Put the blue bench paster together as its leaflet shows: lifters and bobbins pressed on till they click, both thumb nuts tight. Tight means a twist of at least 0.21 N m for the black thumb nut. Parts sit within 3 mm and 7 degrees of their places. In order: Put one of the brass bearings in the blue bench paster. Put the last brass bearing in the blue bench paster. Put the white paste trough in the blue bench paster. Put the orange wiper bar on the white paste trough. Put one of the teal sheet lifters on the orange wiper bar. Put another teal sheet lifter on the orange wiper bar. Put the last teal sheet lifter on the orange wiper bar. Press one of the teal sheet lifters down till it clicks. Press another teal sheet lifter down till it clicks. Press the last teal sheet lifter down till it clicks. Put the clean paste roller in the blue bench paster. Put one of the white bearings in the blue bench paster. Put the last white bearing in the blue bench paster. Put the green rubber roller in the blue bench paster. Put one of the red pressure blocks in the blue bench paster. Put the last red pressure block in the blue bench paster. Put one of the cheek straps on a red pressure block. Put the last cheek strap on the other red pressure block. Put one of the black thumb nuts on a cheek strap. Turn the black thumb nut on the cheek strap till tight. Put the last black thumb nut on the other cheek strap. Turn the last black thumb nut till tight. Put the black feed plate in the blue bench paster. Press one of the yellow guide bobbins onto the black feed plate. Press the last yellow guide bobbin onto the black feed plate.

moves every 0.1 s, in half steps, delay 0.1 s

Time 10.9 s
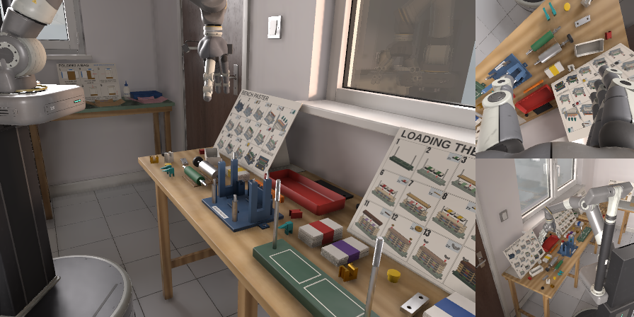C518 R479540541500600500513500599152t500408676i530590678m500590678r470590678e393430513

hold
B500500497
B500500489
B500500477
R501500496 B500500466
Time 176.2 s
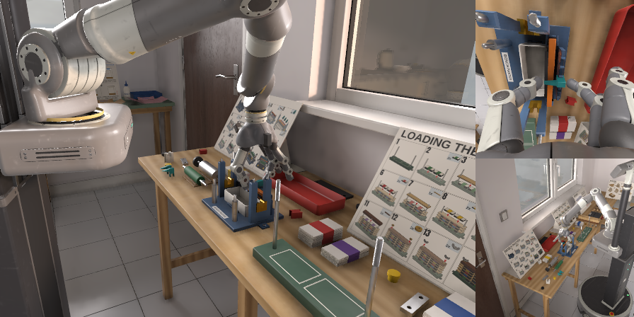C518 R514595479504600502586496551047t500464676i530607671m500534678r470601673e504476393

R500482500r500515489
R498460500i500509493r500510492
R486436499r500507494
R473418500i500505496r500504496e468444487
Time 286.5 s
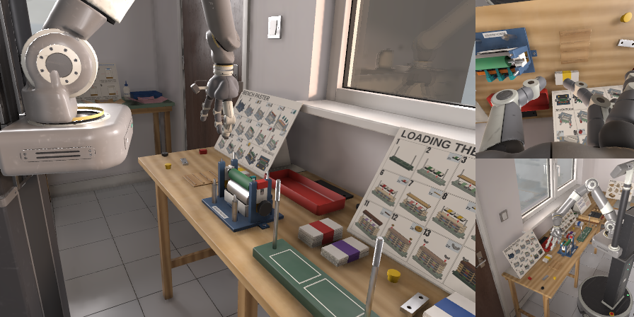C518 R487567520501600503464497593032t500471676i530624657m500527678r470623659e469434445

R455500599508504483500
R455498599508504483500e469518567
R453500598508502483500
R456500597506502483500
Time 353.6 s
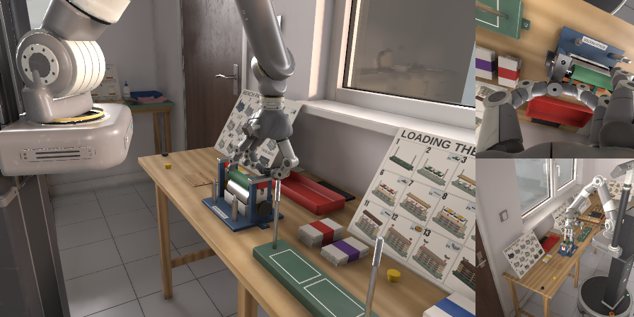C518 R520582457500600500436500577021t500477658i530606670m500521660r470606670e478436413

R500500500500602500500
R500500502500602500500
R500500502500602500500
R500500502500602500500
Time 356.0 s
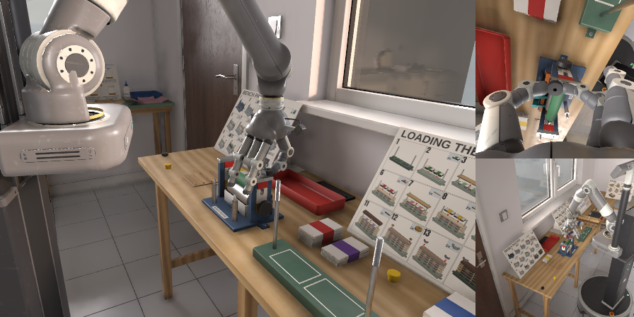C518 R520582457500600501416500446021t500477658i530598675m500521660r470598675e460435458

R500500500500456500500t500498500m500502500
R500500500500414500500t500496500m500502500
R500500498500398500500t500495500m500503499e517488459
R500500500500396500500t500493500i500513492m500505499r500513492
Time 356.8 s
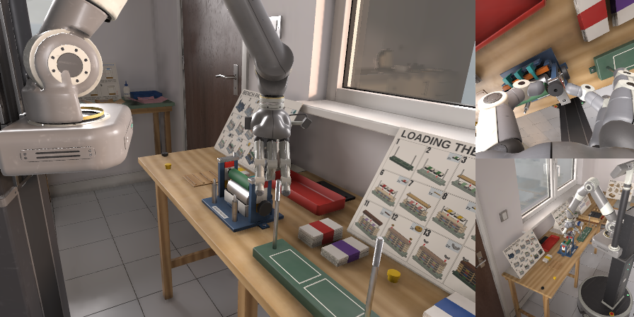C518 R520582457500600500512500401037t500470658i530614665m500529660r470612667e464432446

R498500500502398500500i500506495r500508493
R498500498500398500500
R500500500500398500500i500502498
R500500500500400500500r500501499
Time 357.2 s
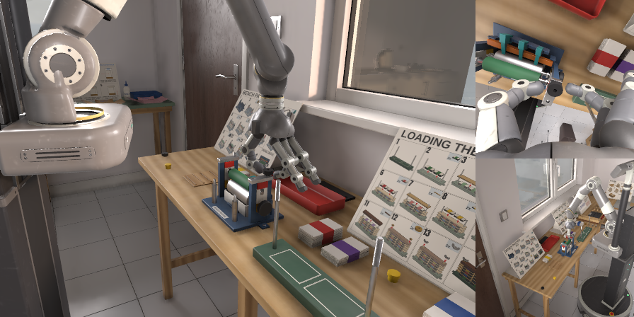C518 R520582457500600500585500448037t500469658i530624657m500529660r470624658e468431437

R500500498500400500500
R500500498500398500500
R500500500500398502500
R500500500500400502500
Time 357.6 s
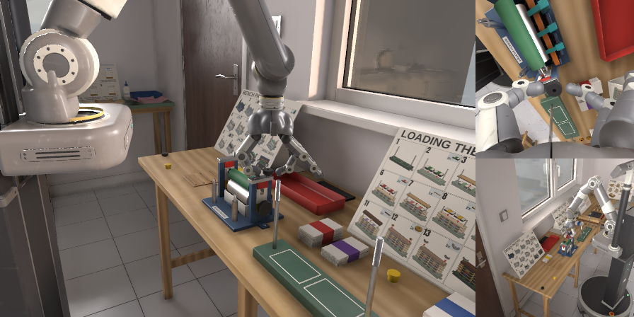C518 R520582457501600500599499515037t500469658i530624657m500529660r470624657e470431432

R500500500500398500500e515506460
R500500500502398500500
R500500498502398500500
R500500500500400500500
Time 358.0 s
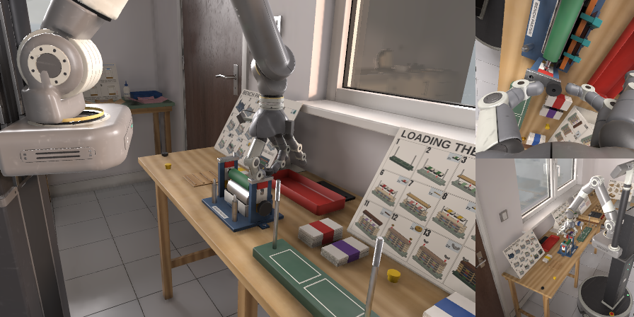C518 R520582457500600500558500582037t500469658i530624657m500529660r470624657e473433424

R500500500500400500500
R500500500500398500500
R500500500500398500500
R500500500500398500500
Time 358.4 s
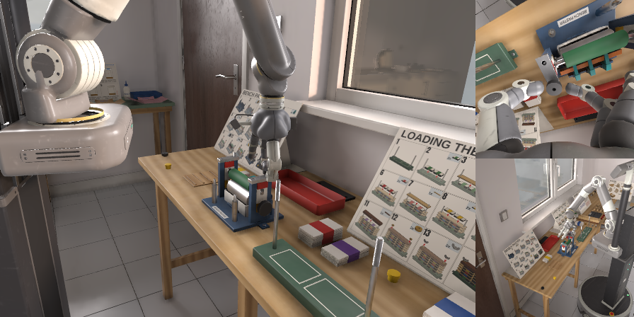C518 R520582457500600500472500596037t500469658i530624657m500529660r470624657e477435415

R500500500500398500500
R500500500500398500500
R500500500500400500500
R500500500500406500500t500504500m500496500
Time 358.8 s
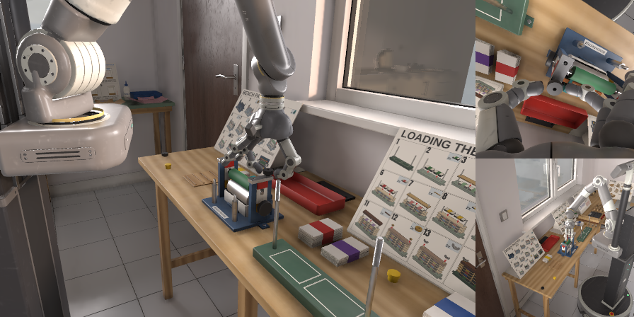C518 R520582457500600500411500546037t500469658i530624657m500529660r470624657e480438408

R500500500500444500500t500512500m500488500
R500500500500484500500
Rt500500499m500499500
Rt500499498i500497503m500497497r500497503
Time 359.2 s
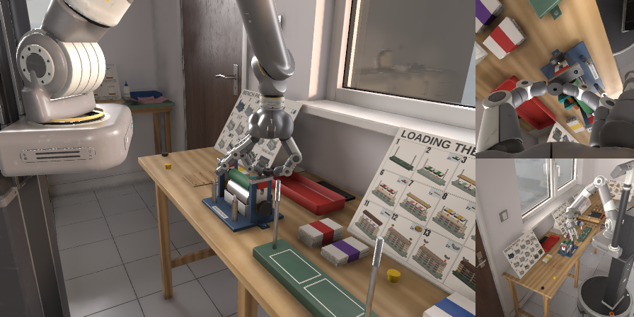C518 R520582457500600500401500513022t500477658i530624657m500522661r470624657e480439405

Rt500502497i500494505m500493495r500493506
Rt500505498i500493506m500490495r500493506
R500500500500508500500t500504498i500492506r500492506
R500498500500544500500t500506498i500492506m500489496r500492506
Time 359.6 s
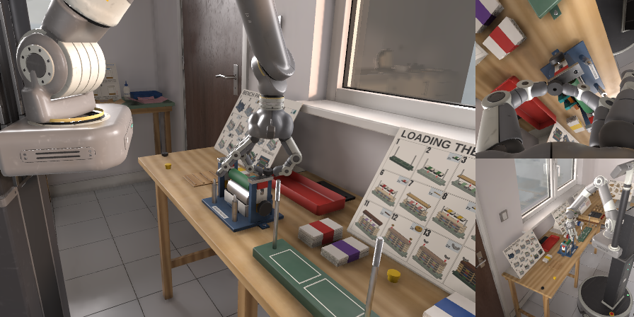C518 R520582457500600500401500513022t500476657i530620661m500521659r470619662e480439406

R500498500500582500500i500492506r500492506
R500498500500600500500t500506498i500492505r500492505
R500498500500604500500t500507498i500492505r500492505
R500500500500602500500i500492505m500489495r500492505
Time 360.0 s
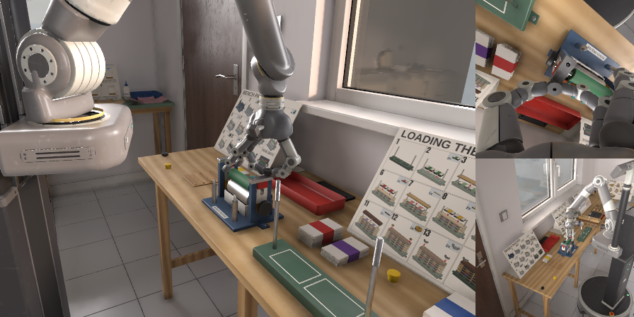C518 R520582457500600500422500562021t500476657i530610668m500521659r470610668e478436410

R500500500500602500500i500492505r500492505
R500500500500602500500i500492504r500493504
R500500502500602500500
R500500502500602500500i500495502
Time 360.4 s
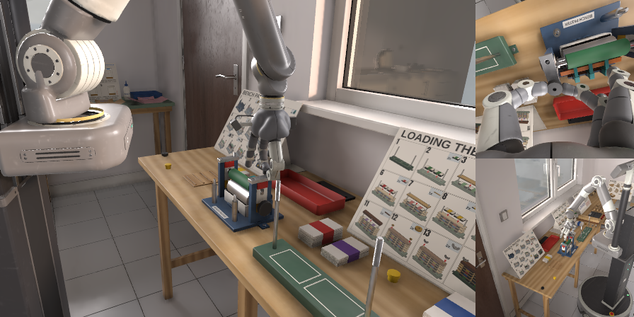C518 R520582457500600500491500600021t500477657i530601674m500521659r470601674e475434418

R500500502500602500500i500496502r500498501
R500500502500600500500
R499500504500600500500
R499500504500602500500
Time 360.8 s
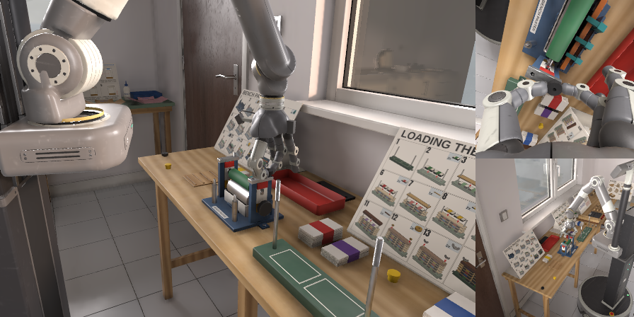C518 R520582457500600500565500576020t500476657i530595676m500520659r470598675e473432425

R499500504500602500500
R499500504500602500500
R499500504500602500500
R499500504500602500500
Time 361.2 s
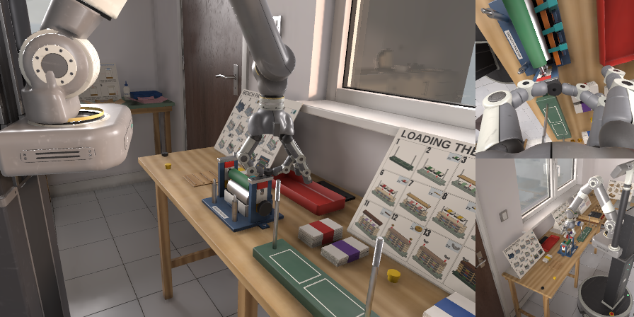C518 R520582457500600500600500496021t500477657i530594676m500520659r470598675e469431434

R501498504500602500500
R501498504500600500500e490500528
R502500502498600500500
R502500502498602500500
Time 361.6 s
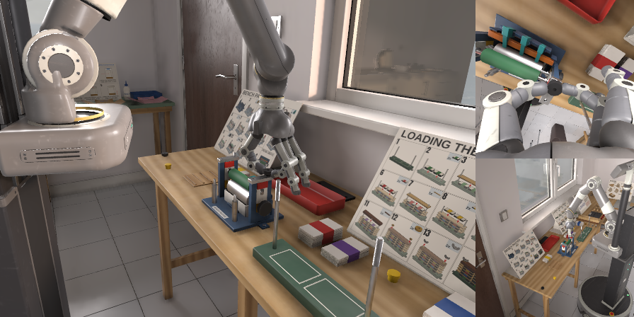C518 R520582457500600501574501433021t500477657i530594676m500521660r470598676e467431439

R502500502500602500500
R502500502500602500500
R502500502500602500500
R502500502500602500500
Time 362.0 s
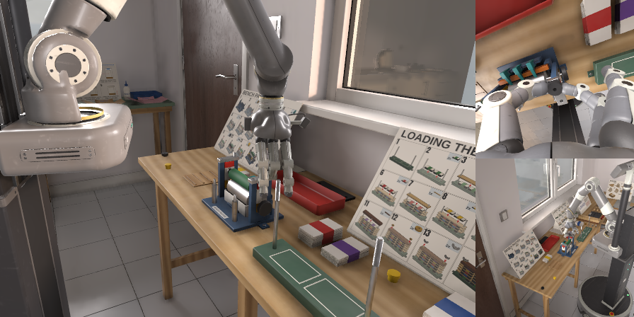C518 R520582457500600501503501400021t500477657i530594676m500521660r470598676e464432446

R502500500500602502500
R502500500500600502500e488510534
R502500500498594500500t500505498m500491496r500499500
R502500500498558500500t500501499m500497499
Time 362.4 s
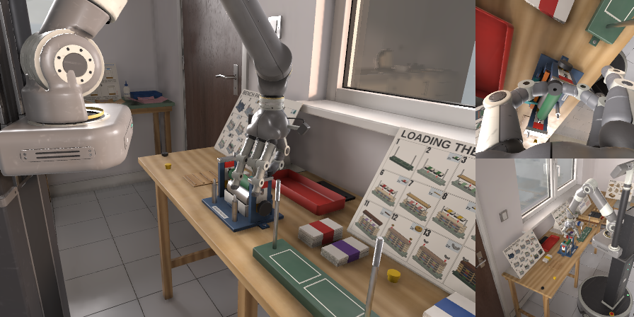C518 R520582457500600501431500428021t500477657i530594676m500521660r470598676e461434454

R502500500500512500500t500499500m500501500r500501500
R500500500500458500500t500497500m500501500r500501500
R500500500500414500500t500496500m500502500
R500500500500398500500t500495500m500503499
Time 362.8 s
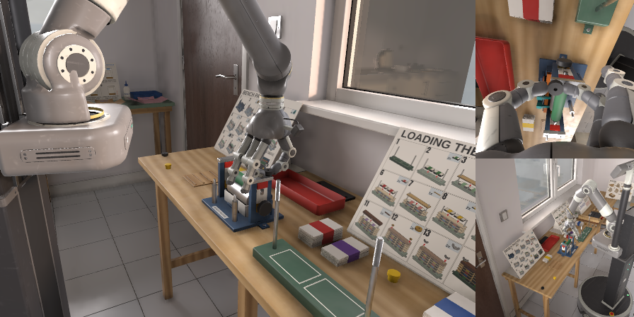C518 R520582457500600500422501437024t500476657i530594676m500523660r470598675e460434456

R502500498500396500500t500493500i500515492m500506499r500513492
R500500500500396502500t500495500i500520489r500515491
R498500500500398500500i500523485m500503500r500516490
R500500500500398500500t500499501i500516489r500515489
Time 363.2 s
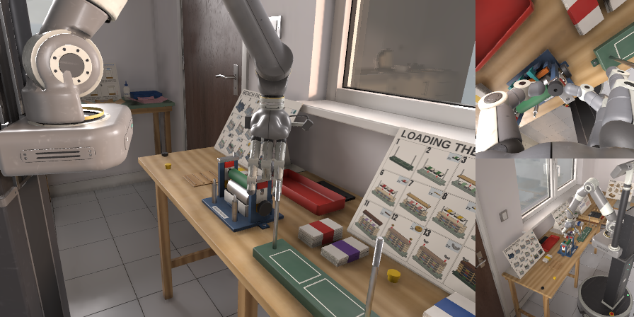C518 R520582457500600500492500400035t500470657i530606671m500529660r470607670e464432448

R500500500500398500500i500511491r500512490e517496459
R500500500500398500500i500506495
R498500498502398500500i500502498r500505496
R498500500502400502500
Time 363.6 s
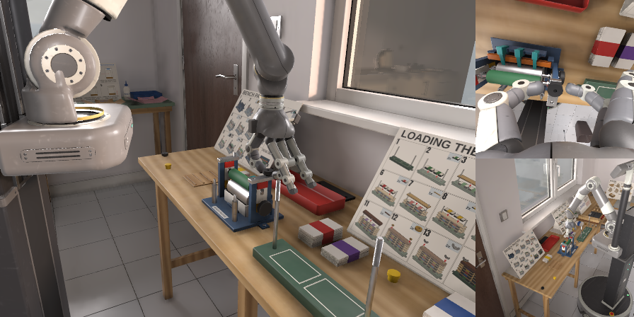C518 R520582457500600500566499425037t500469658i530621660m500530660r470622659e467431440

R500500500500400500500i500505496r500501499
R500500500500398500500
R500498500500398500500i500503497
R500500498500400500500
